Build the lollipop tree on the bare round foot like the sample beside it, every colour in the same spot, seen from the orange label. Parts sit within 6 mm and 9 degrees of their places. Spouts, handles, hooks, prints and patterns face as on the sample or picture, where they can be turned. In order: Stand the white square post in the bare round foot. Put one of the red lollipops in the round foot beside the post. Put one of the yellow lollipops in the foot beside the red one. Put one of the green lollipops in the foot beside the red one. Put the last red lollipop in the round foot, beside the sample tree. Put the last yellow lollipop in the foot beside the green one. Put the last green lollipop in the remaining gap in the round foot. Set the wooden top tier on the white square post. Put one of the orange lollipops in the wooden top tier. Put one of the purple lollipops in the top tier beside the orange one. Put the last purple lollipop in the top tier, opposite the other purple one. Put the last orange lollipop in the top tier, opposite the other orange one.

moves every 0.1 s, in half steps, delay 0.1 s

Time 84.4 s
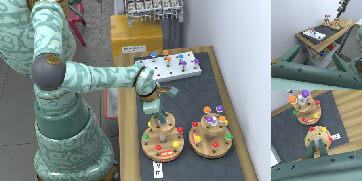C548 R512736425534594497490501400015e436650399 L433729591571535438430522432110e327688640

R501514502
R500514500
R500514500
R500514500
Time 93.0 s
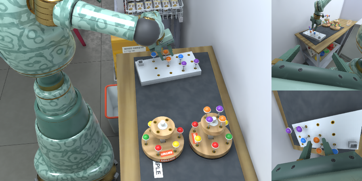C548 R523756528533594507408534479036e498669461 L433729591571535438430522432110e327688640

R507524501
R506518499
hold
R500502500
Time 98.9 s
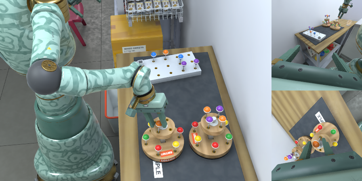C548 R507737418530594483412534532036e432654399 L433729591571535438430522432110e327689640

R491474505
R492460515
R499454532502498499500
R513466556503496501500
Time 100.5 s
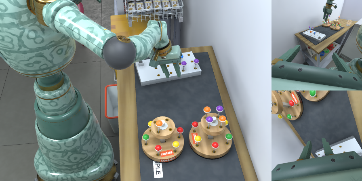C548 R527738485530595495407530522036e484657427 L433729591571535439430522432110e327688640

R532518601504494500500e558508585
R531522599504494500500e550510582
R529524600506492499500
R528530593504494500500
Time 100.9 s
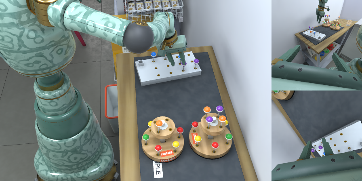C548 R534742506530595500406530519036e495659445 L433729591571535438430522432110e327689640

R526540581504494500500
R519544558
R512538528
R505526506
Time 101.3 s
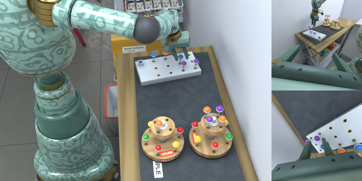C548 R538751519530595502406529517036e499665459 L433729591571535439430522432110e327688640

hold
R501502497
hold
hold
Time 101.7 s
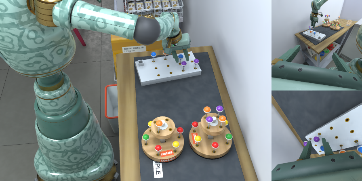C548 R539753519530595503406529517036e499666459 L433729591571535438430522432110e327689640

hold
hold
hold
R499498498
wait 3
R502510499
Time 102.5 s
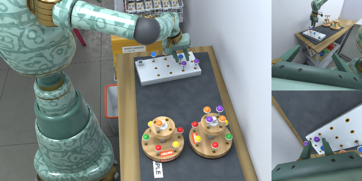C548 R539752519530595503406529517036e499665459 L433729591571535438430522432110e327689640

R504522500
R507528501
R509528500503500501500
R506524499
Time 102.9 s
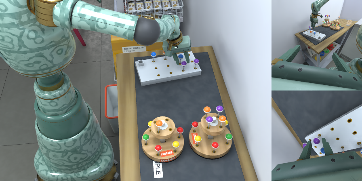C548 R540757519530595503406529517036e499669461 L433729591571535438430522432110e327689640

R504516500
R503508501
hold
R500500500
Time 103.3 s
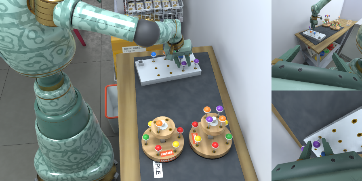C548 R541760519530595504406529517036e498670462 L433729591571535438430522432110e327689640

hold
R499500498500500500483
hold
R500498500
R500498500
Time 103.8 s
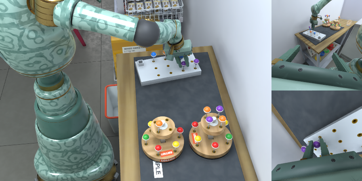C548 R541760519530595504406529517021e498670462 L433729591571535438430522432110e327689640

R500496500
R500482500
R499466498
R497452490499502498500
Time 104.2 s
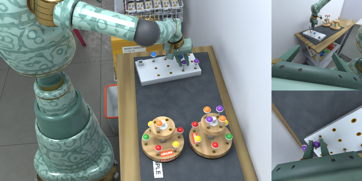C548 R541757519530595504406529517021e498668460 L433729591571535438430522432110e327689640

R495448478499508498500
R489448449500518500500e492464450
R484452422501528502500
R480458405501534502500
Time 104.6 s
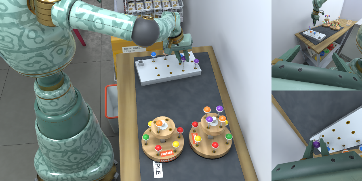C548 R539746509530595500409529528021e497661450 L433729591571535438430522432110e327688640

R478466397500536500500
R477470395498536501500
R477472395498538501500
R476474393498538501500
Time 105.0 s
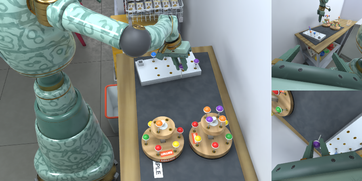C548 R534739487529595493419529552021e488657433 L433729591571535438430522432110e327689640

R476474393498538501500
R476472393498538501500
R475472396500538500500
R475472396500538500500
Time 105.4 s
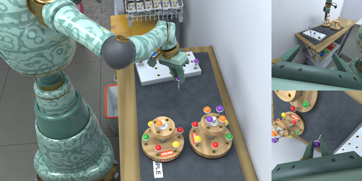C548 R528734465526595485437529572021e476655418 L433729591571535438430522432110e327689640

R477472395498538501500
R475472396499536503500
R475472396498536501500e430498460
R475476396498538501500e435502466
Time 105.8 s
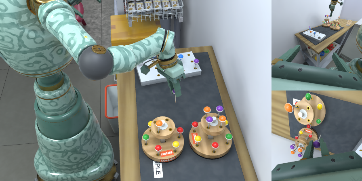C548 R523728443520596479458528586021e461653408 L433729591571535438430522432110e327689640

R476480397500538500500e440502471
R477492404500534500500e448502478
R479508416498530501500e459502483
R488520450498518501500
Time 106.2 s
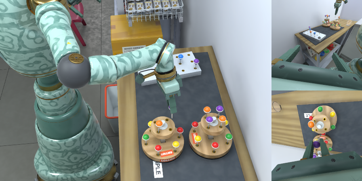C548 R518726422514596475481528594021e449654403 L433729591571535438430522432110e327689640

R497526481
R500518496
R500506500
hold
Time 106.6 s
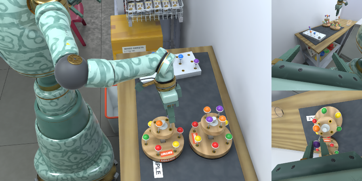C548 R518730420513596474484528595021e449654403 L433729591571535438430522432110e327688640

hold
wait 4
R501500502
R501500502500502500500
hold
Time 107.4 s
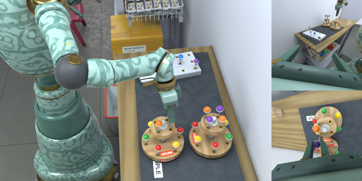C548 R518730420513596474484528595021e450654403 L433729591571535438430522432110e327688640

hold
R497506499
R496514500
R497520499498500501500
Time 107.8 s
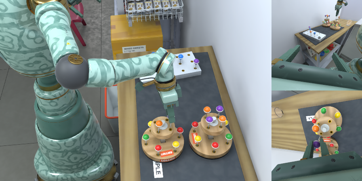C548 R517731420513596474485528595021e450654403 L433729591571535438430522432110e327688640

R499522498499500503500
R502522499499500503500
R499520498499500503500
R500510500
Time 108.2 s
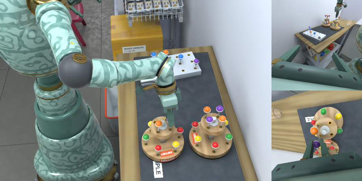C548 R517736420511596473484529594021e453654404 L433729591571535438430522432110e327688640

hold
hold
R500500500500500500515
hold
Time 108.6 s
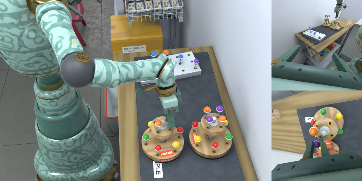C548 R517737420511596473484529594023e453654404 L433729591571535438430522432110e327688640

hold
hold
R498496501
R496480505
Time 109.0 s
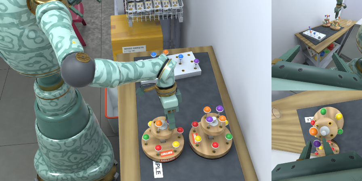C548 R517737420511596473484529594036e453654404 L433729591571535438430522432110e327688640

R498464513498498501500
R503454528498492501500
R512456545500484500500
R522474565500474500500
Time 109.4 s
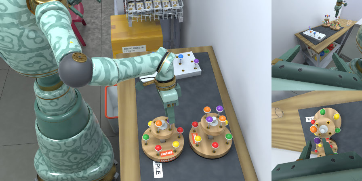C548 R518729424512595473480529594036e453653404 L433729591571535438430522432110e327688640

R529496582498466501500
R531510590497462499500
R531514590497462499500
R531516590498462501500
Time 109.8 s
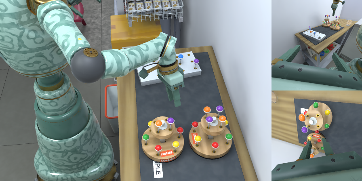C548 R524729441519595475458531585036e465653410 L433729591571535438430522432110e327688640

R531518590500462500500
R531518590499462498500
R531518590499460498500
R529518591500462500500e554504551
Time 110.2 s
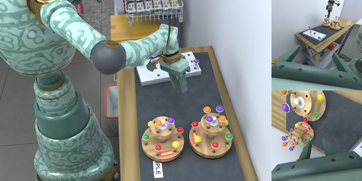C548 R531732461525595480435532569036e477655419 L433729591571535439430522432110e327688640

R529518591500462500500e552502556
R531516590499462498500e548504558
R529518591497462499500e545508560
R529518591497462499500e541510562
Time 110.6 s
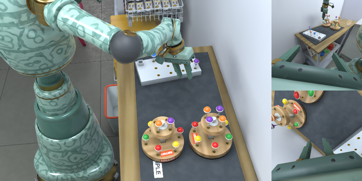C548 R538736480530594486419533548036e488656432 L433729591571535438430522432110e327688640

R529516591499462498500e539510566
R531516590499462498500
R531518590500462500500
R529522591500462500500
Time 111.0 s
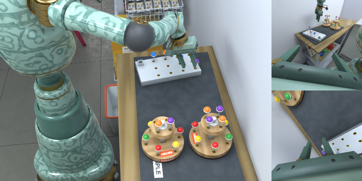C548 R544740500534594494409534523036e496659447 L433729591571535438430522432110e327688640

R528526589499462498500
R525534582499466498500
R521540570499470498500
R517540541500482500500
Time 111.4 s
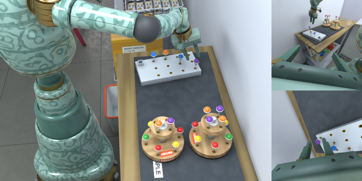C548 R550747518534594501406534498036e500665462 L433729591571535439430522432110e327688640

R510534515
R504518500502498499500
R502504499
hold
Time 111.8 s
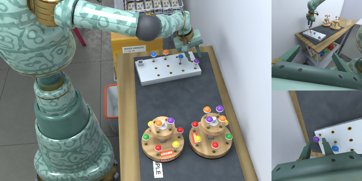C548 R552752522534594503406534492036e500668465 L433729591571535438430522432110e327688640

hold
hold
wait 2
R502510499
R506520499
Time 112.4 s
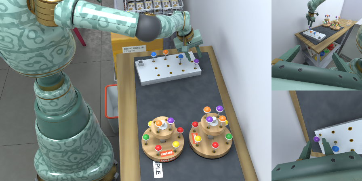C548 R553753522534594504406535492036e499668466 L433729591571535438430522432110e327689640

R510528502500502500500
R510528502
R509524500
R506516499
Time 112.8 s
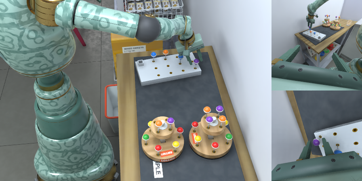C548 R555759522534594503406534493036e499672469 L433729591571535438430522432110e327689640

R502510499
hold
hold
hold
R500498500500500500482
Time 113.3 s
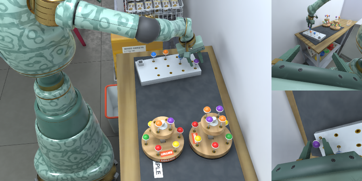C548 R555760522534594503406534493036e499673470 L433729591571535438430522432110e327689640

hold
R500500500
hold
R500490500
R500474500e505478493
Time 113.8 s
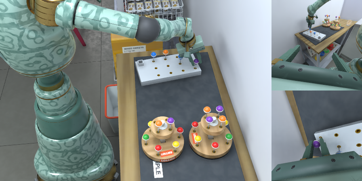C548 R555760522534594503406534493022e499673470 L433729591571535438430522432110e327689640

R497456495
R492448484500502500500
R481446463500504500500
R467450436500508500500
